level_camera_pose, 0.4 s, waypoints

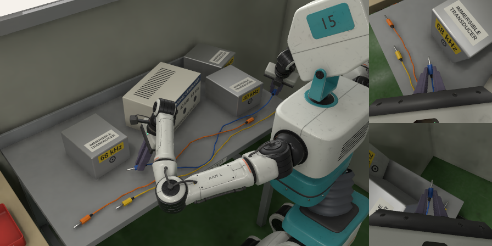R 399 1010 1423, 3 88 47, 88 19 -42, 16. L -157 1019 981, -36 93 -5, -32 -7 94, 15. Base. Camera 1919, 0 64 77, 100 0 0
R600753606503588547588519458016 L461755495464593495468493594015 B500500500

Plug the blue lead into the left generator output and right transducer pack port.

R598751615484589543598518500000 L478753511464593509493488599000
